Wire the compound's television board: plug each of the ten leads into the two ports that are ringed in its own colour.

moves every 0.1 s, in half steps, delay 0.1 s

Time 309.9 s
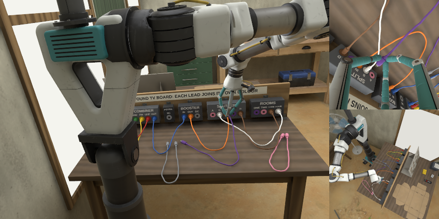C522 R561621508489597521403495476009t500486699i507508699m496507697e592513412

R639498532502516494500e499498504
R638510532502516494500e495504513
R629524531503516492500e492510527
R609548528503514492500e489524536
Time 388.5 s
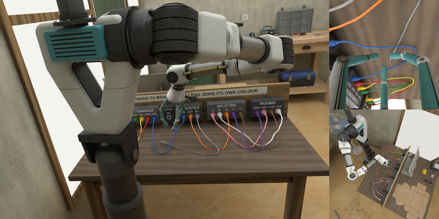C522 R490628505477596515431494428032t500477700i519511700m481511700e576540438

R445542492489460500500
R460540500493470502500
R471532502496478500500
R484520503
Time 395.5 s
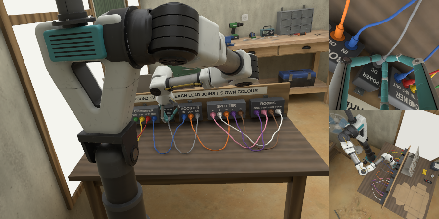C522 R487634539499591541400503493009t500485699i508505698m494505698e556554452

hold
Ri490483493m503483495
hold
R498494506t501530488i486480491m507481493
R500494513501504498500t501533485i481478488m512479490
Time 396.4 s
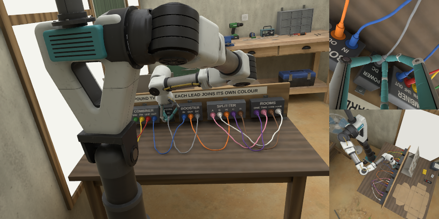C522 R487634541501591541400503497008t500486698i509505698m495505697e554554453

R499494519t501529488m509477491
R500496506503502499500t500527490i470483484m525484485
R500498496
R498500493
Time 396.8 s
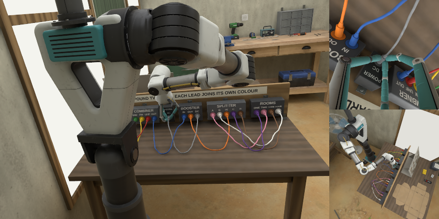C522 R487634541502591541400503498007t500486698i509506698m499506696e554555453

Rt500527490m518481488
hold
R497498497
hold
Ri472481484m518480487
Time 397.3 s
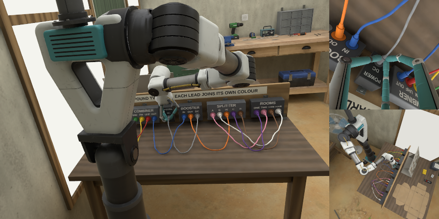C522 R487634540502591542400503499007t500487698i508506698m499507696e554555453

R497498497t500518494i482487491m512487493
Rt500506498i494495497m504495498
R498498495t500499500i501500500m500501500
Rt500499500i501501500m499501500
R498496493t500499500i501501500m498502500
R498486489t500499500i502501500m498501500
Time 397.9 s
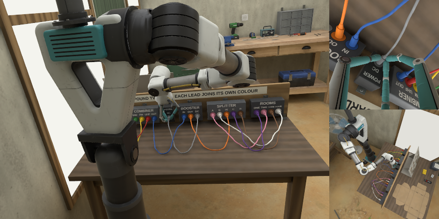C522 R487634540502591542400503499010t500484698i509507698m497507696e555555452

R497470484t500498500i502501500m498501500
R498446478i503501500m498501500
R495424468t500497501i505502501m491502502e529466496
R492408448t500492501i510505501m485504503e534460494
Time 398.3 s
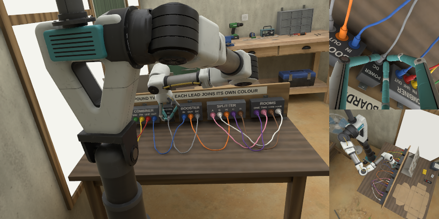C522 R487629538502591542400503499015t500482698i512508698m495509696e556554452

R490402424t500486501i514507501m481507502
R487404401t500483500i516508500m482508501
R486412388t500490500i511506500m487506500
R485424392
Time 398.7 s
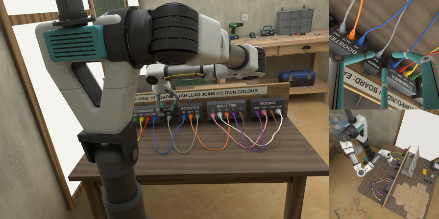C522 R486615526502591542400503499053t500465699i528516699m473516699e562548450

R487436403
R489452426
R492466446
R493480467
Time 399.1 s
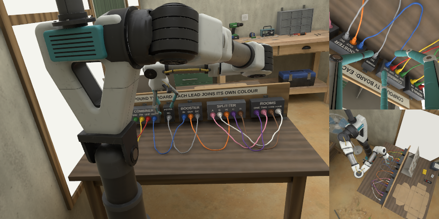C522 R484605512502591542400503499059t500464699i531518699m469518699e566546447

R495488483
hold
hold
hold
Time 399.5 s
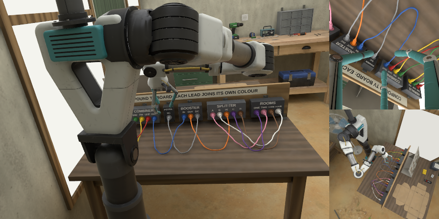C522 R484604509502591542400503499059t500464699i531518699m469518699e566546447

R515500499498498499500t500503500i498499500m502499500
R536504501498496499500t500508500i493496500m507496500
R570508502496494499500t500512500i490494500m510494500
R597510502494492498500t500512500i490494500m510494500e567466429
R621512502492492497500t500502500i498499500m501499500e574458415
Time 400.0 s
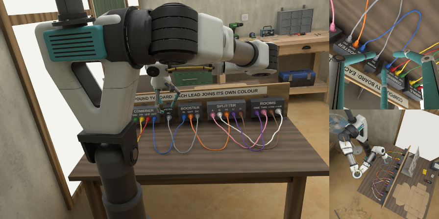C522 R488604509502591541400503497045t500472699i525515699m475515699e570544443

R635514505491490497500t500506498i493495498m507496498
R644514504491490497500t500502500i497498500m503498500
R647514506491488497500t500504499i496498499m504498499
R650514504491488497500t500507499i492495498m508495498
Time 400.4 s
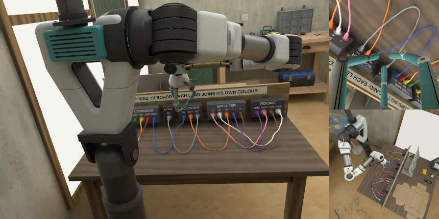C522 R508607510501593537400505492027t500480698i517510698m482510698e581538430

R650516504491488497500t500499501i501500501m499500501
R649516506491488497500t500503500i496497500m504497500
R649516506491490497500t500496501i505503502m496502502
R649514506491490497500
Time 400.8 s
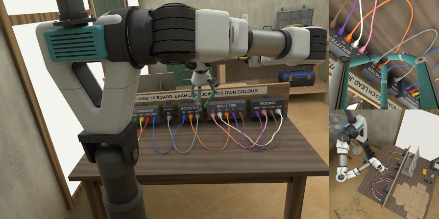C522 R532610511501595532401506485022t500482699i515508699m485509698e588533417

R649514506489490496500t500497501m497502501e519470456
R650514504489488496500e514470467
R648516504489488496500
R648516504491488497500
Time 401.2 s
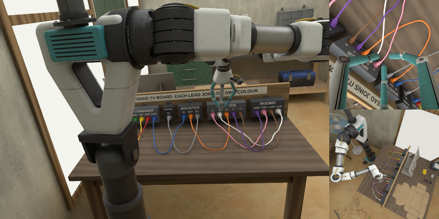C522 R555613512500597526402506479027t500480700i518510699m483510699e591528410

R648516504491488497500
R650514504491490497500
R649514506491490495500
R647514507491490495500
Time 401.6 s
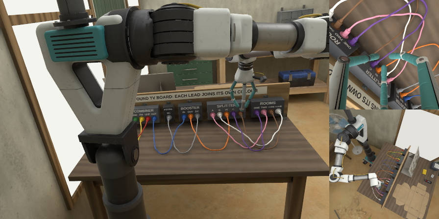C522 R579616512500598521404506472027t500480700i518510699m483510699e592526408

R641514505491488495500
R628518507491490495500
R611524511493492495500e484508549
R587534519
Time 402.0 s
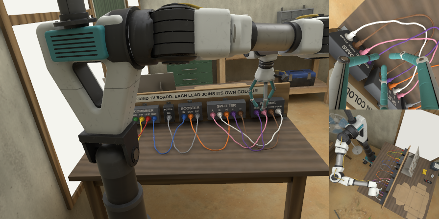C522 R603620513501599515406506466027t500480700i518510699m483510699e590527413

R565542526499496497500
R546548530499498497500
R534550530
R522546527
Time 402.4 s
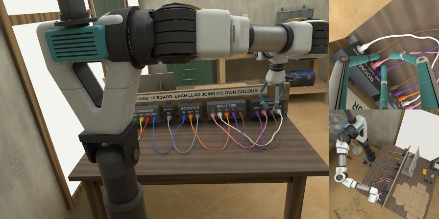C522 R614627517501599514407506464027t500480700i518510699m483510699e587530423

R514538520
R506532513
R502526507
R499516504
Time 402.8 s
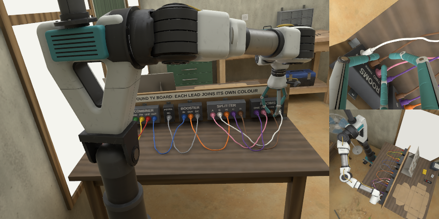C522 R617633521501599513407506464027t500480700i518510699m483510699e584533427

R497508501
hold
Ri499500500
hold
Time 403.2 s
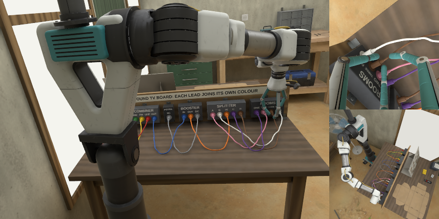C522 R617635521502599514407507464028t500480700i518511699m483510699e583535429

hold
hold
hold
R494496498
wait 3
R496498499t500503500i497498500m502499500
R496500499t500505500i496498500m504498500
R496500499502500501500t500505500i496498500
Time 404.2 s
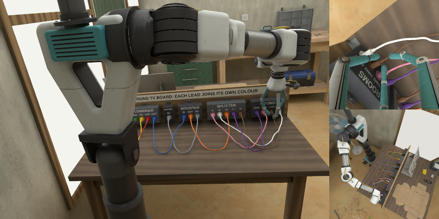C522 R617635521502599514407507464025t500481700i518510700m484509699e583535429

Rt500505500i495497500m504498500
R496498499t500505500i495497500m504498500
Rt500505500i494497499m504498500
Rt500505500i493496499m504498500
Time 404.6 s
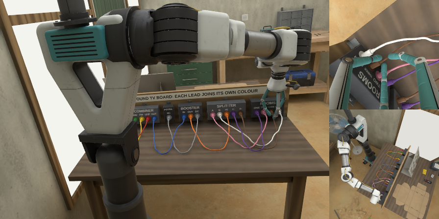C522 R617635521501599514407507464015t500488700i516509701m489506699e583535429

Rt500501500m504498500
Ri497499499m504498500
R496496500t500505499i493496498m503498499
R496494505t500511496i486492494m509494495
R497492508t500516494i479488491m516490492
R494490515t500517493i477487490m518489491
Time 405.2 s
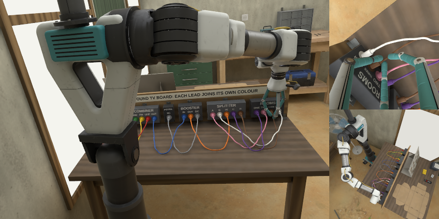C522 R617635521501599514407506464010t500491700i514508700m493505699e583535429

R492488521
R492486527
R491486531
R490486533
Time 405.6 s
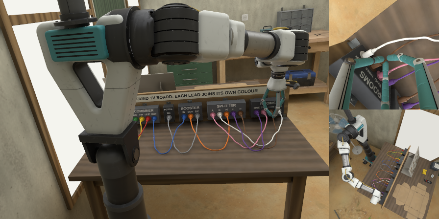C522 R618635522501599513407506464007t500494698i511508699m495508698e582535431

R487486536
R485486535
R480486535
R480486535
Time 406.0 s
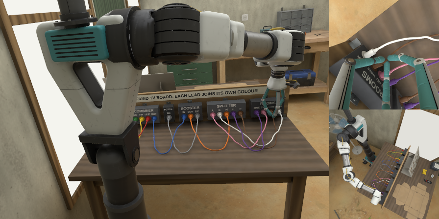C522 R618635523502599512407506465008t500495698i512510700m497510698e580535434

R482486532
R485490512
R490494492
R491496490
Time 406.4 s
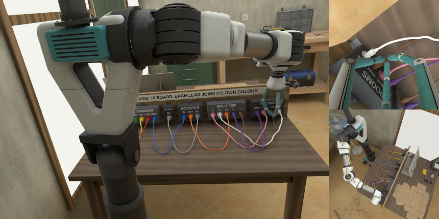C522 R618635523502599512407506465008t500494698i512509700m497510698e581535432

R492496493
hold
hold
R494494500
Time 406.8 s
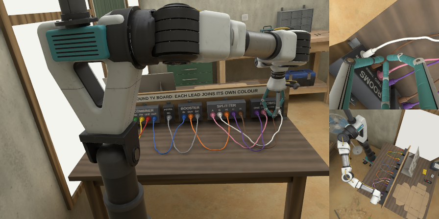C522 R617635522502599514407507464006t500493698i511507699m496508698e582535429

hold
hold
R497494501
R500496506
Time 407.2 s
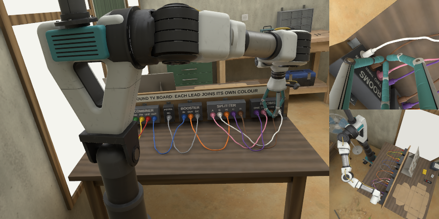C522 R617635522502599514407507464006t500493698i511507699m496507698e582535429

R500494511
R498492516
R498490523
R496488528
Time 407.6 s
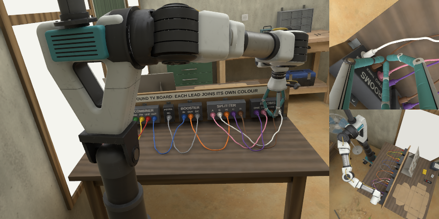C522 R618635522501599513407506464006t500494698i511508699m497509698e581536431

R495488532
R491486535
R491486535
R489486536
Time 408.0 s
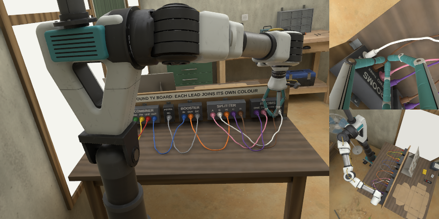C522 R619635523501599512407506464008t500496698i512510700m498512698e580536434

R486486538e482496532
R484486539
hold
R483486534
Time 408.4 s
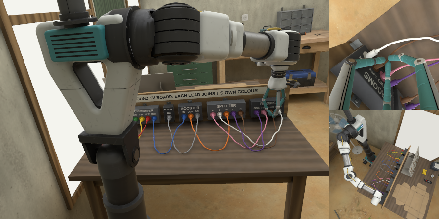C522 R619635523502599511407506465008t500497697i512511700m499513698e578536436

R487490512
R488496491
R490496488
R491496490
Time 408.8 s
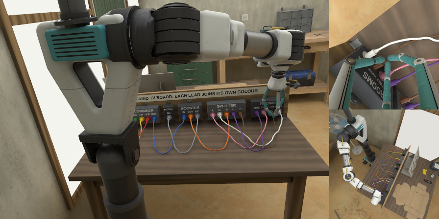C522 R618635523502599513407506464008t500495698i512509700m498511698e580535434

hold
hold
hold
hold
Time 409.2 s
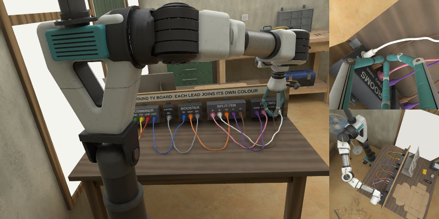C522 R618635522502599514407507464006t500493698i511507699m497508698e582535430

R494496498t500512496i483490493m511488494
Rt500502499i492495497m502493498
R495496496t500491501i502501500m491499501
R496496494t500488501i506503500m487502501
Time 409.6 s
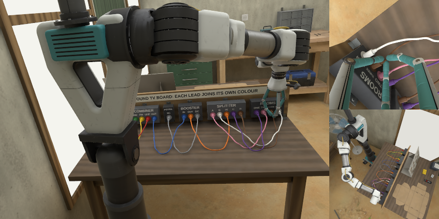C522 R618635522501599514407507464007t500492699i511507699m496508698e582535430

Rt500488501i506504500m486502502
R498494493t500495500i505503500m492503501
R496484488i505503501m498501500
R494470483t500499500m500501500
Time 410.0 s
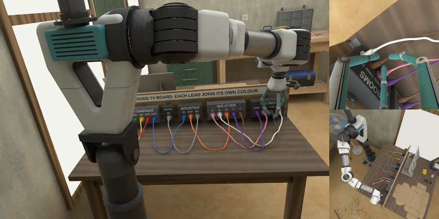C522 R618635521501599514407507464028t500480699i518510699m482510700e583534428

R488452476i500500501
R481442470i499499500
R479444471
R480454473
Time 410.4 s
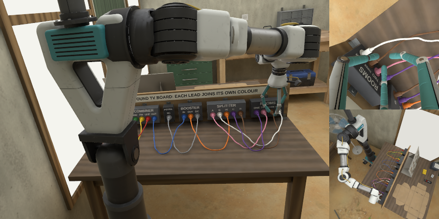C522 R616629518502599515407507464029t500479699i518510700m482510700e586532424

R485470482
hold
R493492495
R494494498
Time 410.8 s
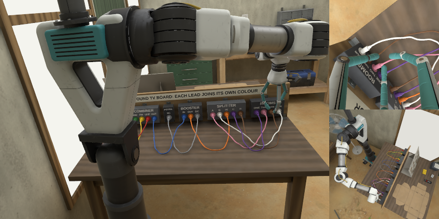C522 R614624516502599515407507464028t500479699i518510700m482510700e588529418

hold
hold
R478496501
R454496504e500496504
R418496508
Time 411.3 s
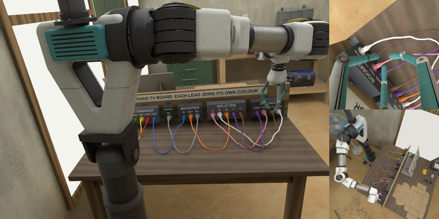C522 R613624516501599514407507464028t500479699i518510700m482510700e589529418

R389496512
R365494514
R351496515
R346496518e491506524
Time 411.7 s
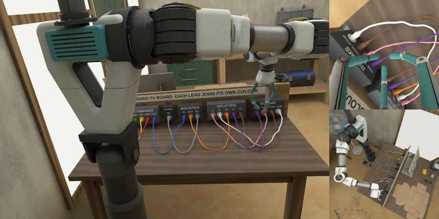C522 R600624518502599514407507464028t500479699i518510700m482510700e589529418

R346496518498500499500
R356498519
R371506520
R399522526
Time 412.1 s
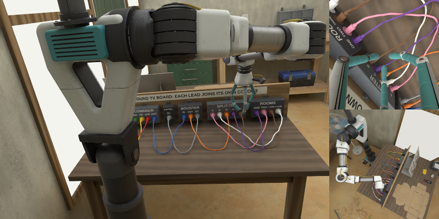C522 R574624521502599514407507464028t500479699i518510700m482510700e586530423

R429538531
R455544530
R474544524
R487536517
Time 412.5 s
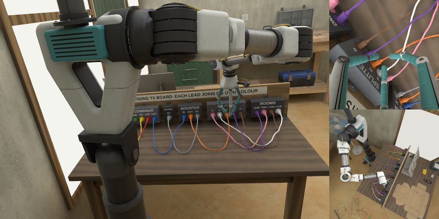C522 R563630526502599513407507464028t500479699i518510700m482510700e582534430

R494530511
R496520505
hold
hold
